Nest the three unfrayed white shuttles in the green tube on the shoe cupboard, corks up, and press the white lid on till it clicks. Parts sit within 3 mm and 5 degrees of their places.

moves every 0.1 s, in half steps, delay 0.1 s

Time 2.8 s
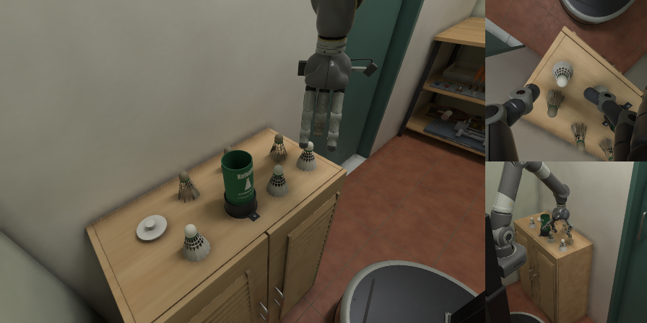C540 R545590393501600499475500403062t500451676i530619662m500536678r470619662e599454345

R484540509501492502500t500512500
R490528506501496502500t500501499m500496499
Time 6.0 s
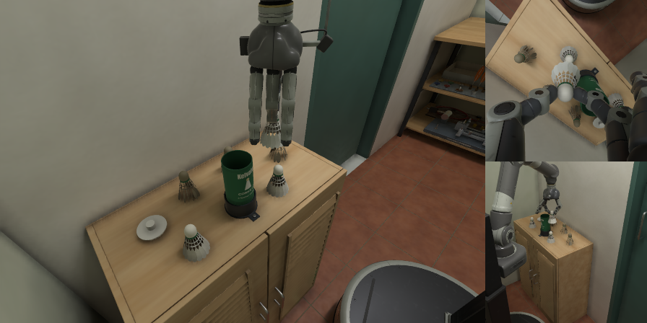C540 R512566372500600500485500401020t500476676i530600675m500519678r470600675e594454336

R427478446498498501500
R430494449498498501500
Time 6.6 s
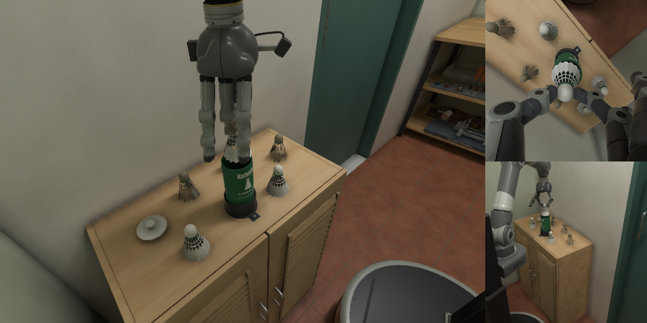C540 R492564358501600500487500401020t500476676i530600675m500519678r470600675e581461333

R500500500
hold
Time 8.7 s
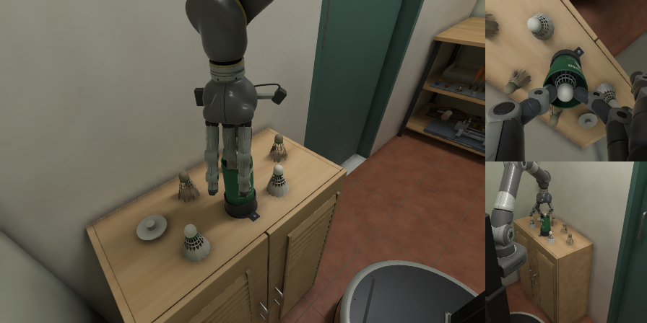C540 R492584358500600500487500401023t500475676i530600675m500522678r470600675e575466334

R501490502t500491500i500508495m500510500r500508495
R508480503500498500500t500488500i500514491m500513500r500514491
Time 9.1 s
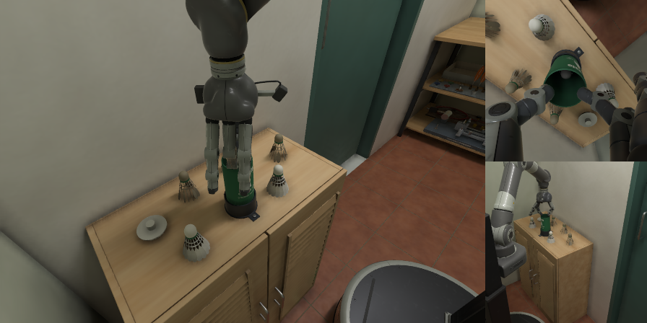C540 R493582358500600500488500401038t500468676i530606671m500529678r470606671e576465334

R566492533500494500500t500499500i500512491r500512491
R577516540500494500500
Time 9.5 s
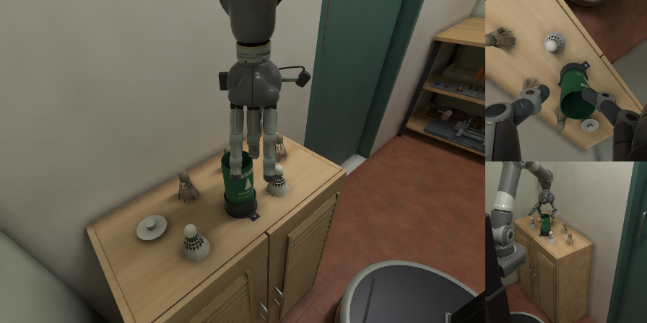C540 R507581366499600500492500400048t500463676i530623659m500535678r470623659e587458337

R551558525499496498500
R534554518502496499500i500501499r500501499
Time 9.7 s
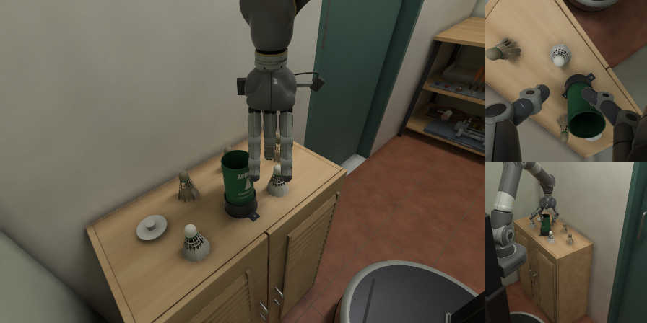C540 R514587369500600500495500400048t500463676i530624658m500535678r470624658e587458339

R519542510
R510526505500498500500
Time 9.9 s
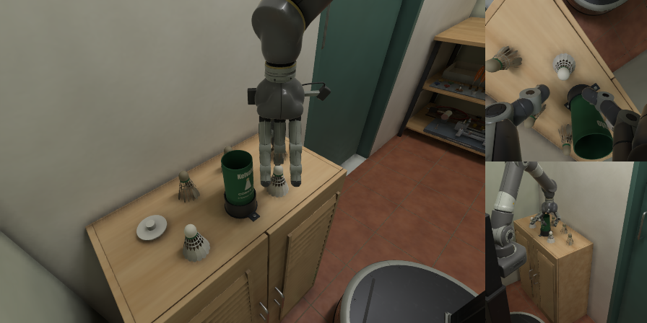C540 R517593371500600500496500400048t500463676i530623658m500535678r470623658e586460340

R504512502
Ri500502498r500502498
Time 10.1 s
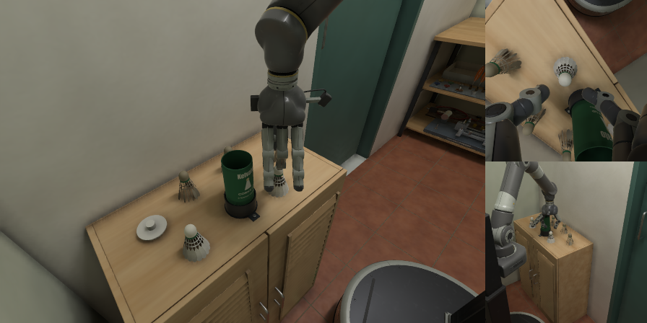C540 R518595371500600500497500400048t500463676i530623658m500535678r470623658e585460341

hold
Rt500501500m500499500
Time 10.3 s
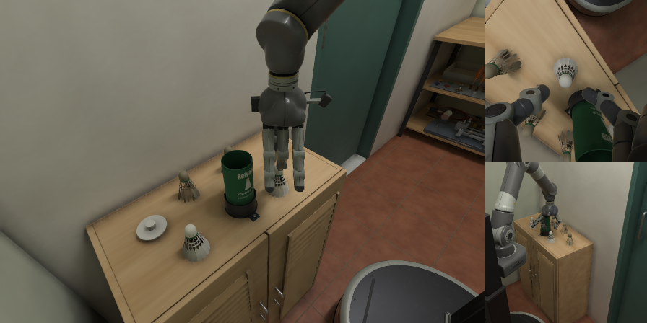C540 R518595371500600500497500400048t500463676i530623658m500535678r470623658e585460341

R500516500t500509500i500502498m500491500r500502498
R500542500t500512500m500488500e476518502
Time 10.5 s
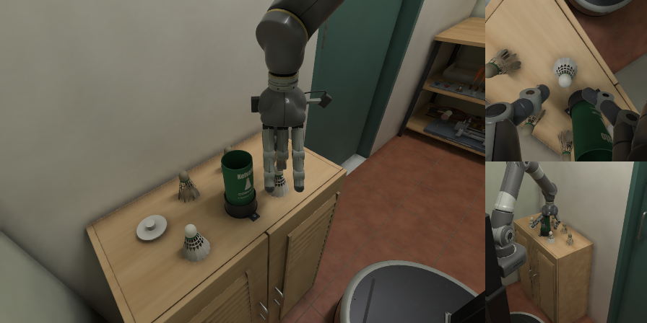C540 R518596371500600500497500400047t500463676i530623659m500534678r470623659e584460341

R500552500t500512500m500488500
R499544498t500502499i500502498m500497499r500502498
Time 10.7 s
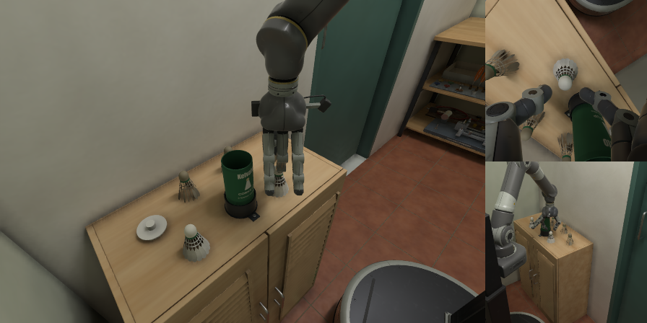C540 R518601371500600500497500400032t500471676i530622659m500526678r470622659e581463342

R500526500t500505499i500501499m500492498r500501499
R500512500t500501500i500502498m500498500r500502498
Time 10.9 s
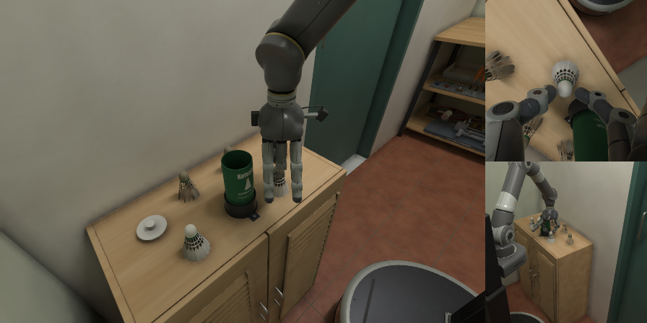C540 R518606371500600500497500400026t500474676i530622660m500523678r470622660e579465343

R500506500t500505499i500501499m500493498r500501499
Rt500508498i500498502m500490497r500498502
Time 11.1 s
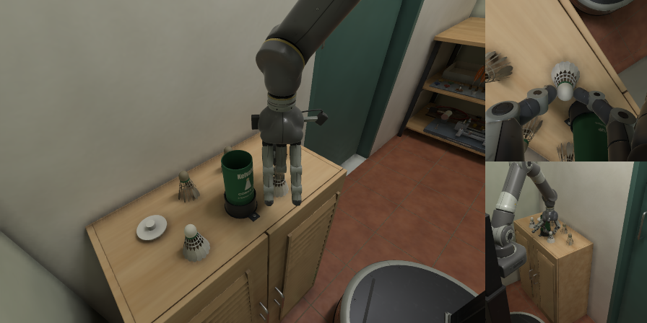C540 R518607371500600500497500400023t500475676i530621660m500521678r470621660e579465343

Rt500509497i500494505m500486495r500494505
Ri500492506r500492506
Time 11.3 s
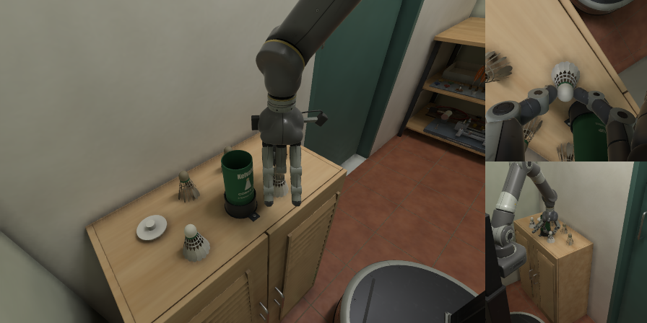C540 R518607371500600500497500400020t500476675i530620662m500520677r470620662e579465343

Rt500509497i500491506r500491506
R500488500i500493505r500493505
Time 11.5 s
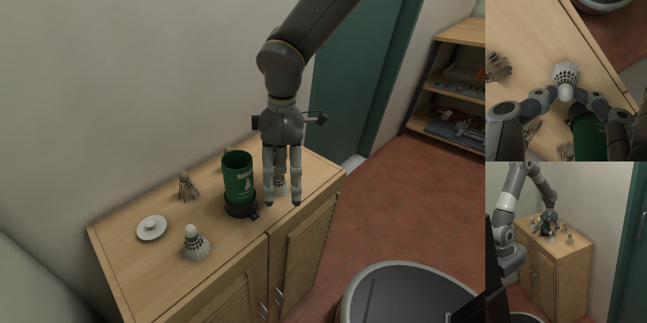C540 R518607371500600500497500400020t500476675i530614666m500520677r470614666e579465343

R500472500i500492505r500492505
R500450500i500492505r500492505
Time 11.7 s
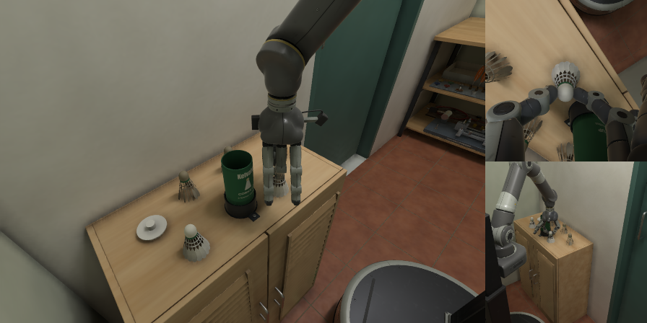C540 R518605371500600500497500400020t500476675i530610669m500520677r470610669e580464342

R499430498
R495416497i500495503r500495503
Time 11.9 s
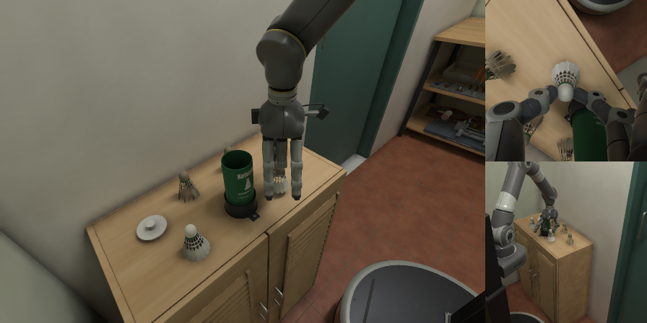C540 R518599371500600500497500400020t500476675i530605672m500520677r470605672e585460341

R492410497
R488410495
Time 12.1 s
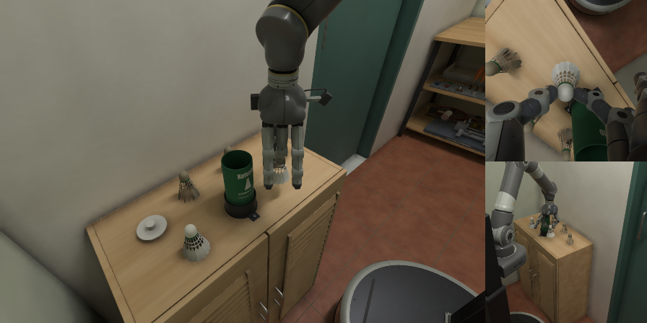C540 R517589371499600500497500400020t500476675i530602673m500520677r470602673e589457339

R485410492
R478412487
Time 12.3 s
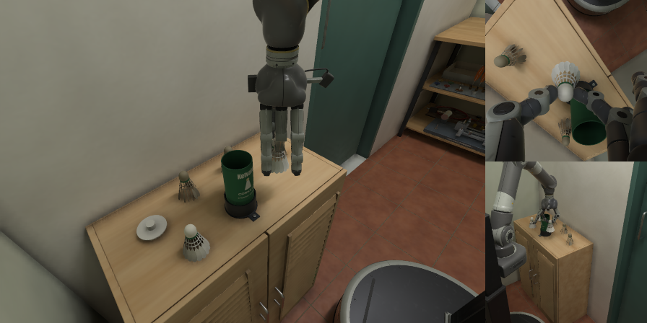C540 R516581370499600500497500400020t500476675i530601674m500520677r470601674e591456338

R467414483
R453430477
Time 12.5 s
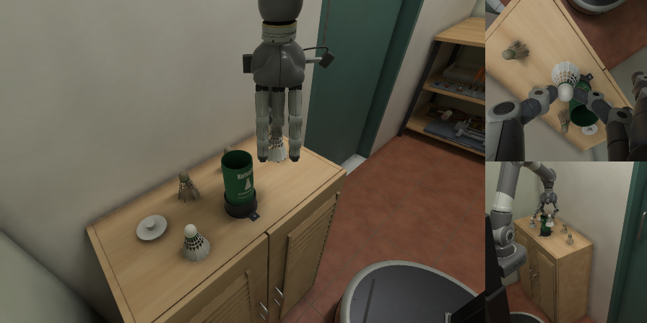C540 R513569368499600500497500400020t500476675i530601674m500520677r470601674e595453336

R440448470e473512487
R433476465
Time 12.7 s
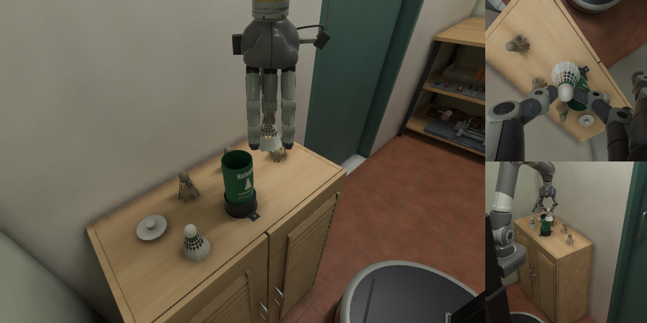C540 R507561366500600500497500400020t500476675i530601674m500520677r470601674e592454334

R432506464
R444524472
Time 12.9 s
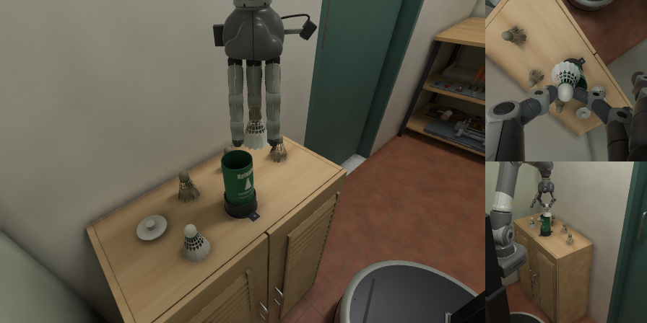C540 R500559362500600500497500400020t500476675i530601674m500520677r470601674e587458334

R462526480
R480518489
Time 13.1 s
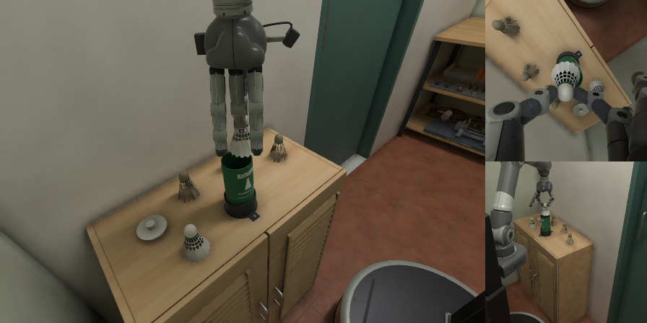C540 R494562359501600500497500400020t500476675i530601674m500520677r470601674e583460334

hold
hold
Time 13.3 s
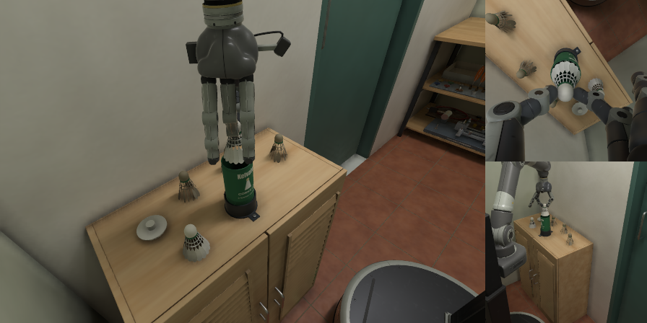C540 R492564358500600500497500400020t500476675i530601674m500520677r470601674e582461334

R501502502
R498510501
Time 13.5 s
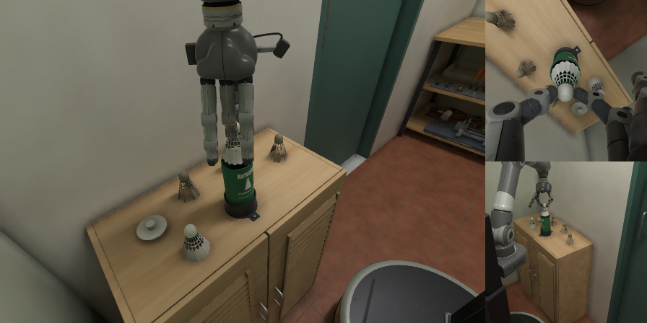C540 R492564358500600500497500400020t500476675i530601674m500520677r470601674e582461334

R497520503
R498530501
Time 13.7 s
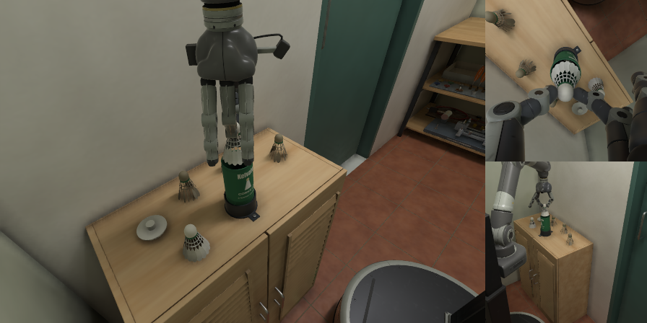C540 R492565358500600500497500400020t500476675i530601674m500520677r470601674e581461334

R500542500
R500556500
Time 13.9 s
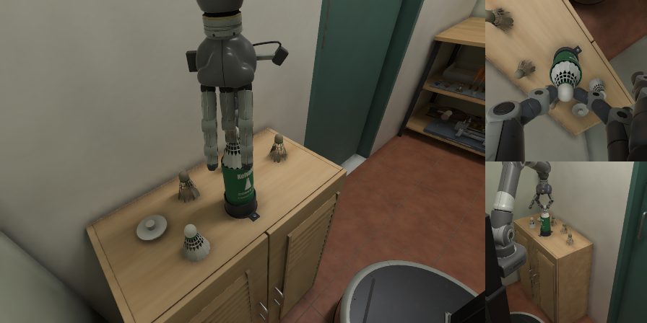C540 R492569358500600500497500400020t500476675i530601674m500520677r470601674e580463334

R498564501
R501556502
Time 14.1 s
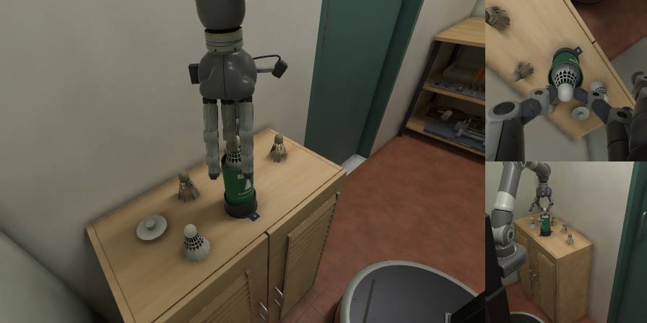C540 R492576358500600500497500400020t500476675i530601674m500520677r470601674e577465335

R503538500
R502520499
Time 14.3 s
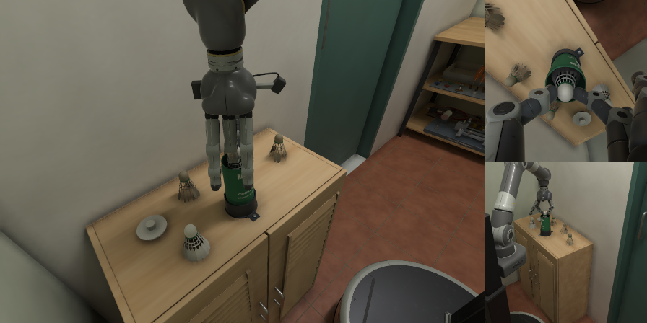C540 R492582358500600500497500400020t500476675i530601674m500520677r470601674e576466336

R500506500
hold
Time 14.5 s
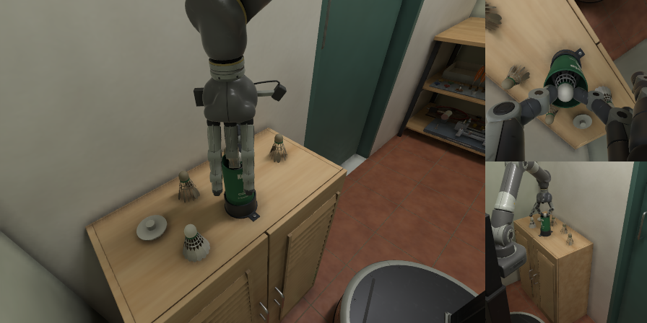C540 R492584358500600500497500400020t500476675i530601674m500520677r470601674e575466336

hold
hold
R500502500t500506498m500490497
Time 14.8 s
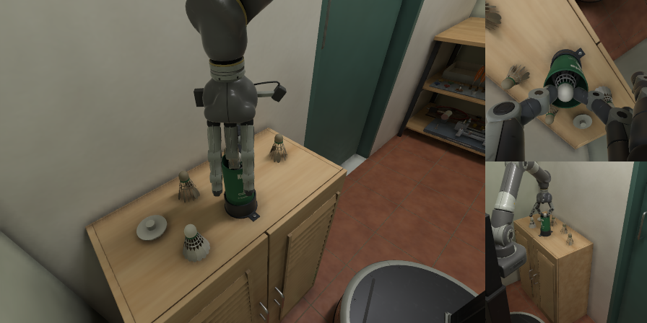C540 R492584358500600500497500400020t500476675i530601674m500520677r470601674e575466336

Rt500502499m500497499
R500502500t500499500m500501500
